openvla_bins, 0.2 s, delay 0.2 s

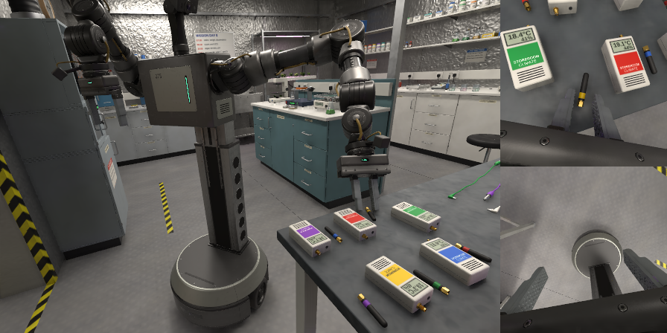R -408 -132 706, 7 93 36, -89 -10 44, 110. L 278 94 580, 1 97 -24, -99 3 10, 26. Camera 1223, -7 -93 -35

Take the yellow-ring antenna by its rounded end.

128 128 128 128 128 128 255 128 128 128 128 128 128 0
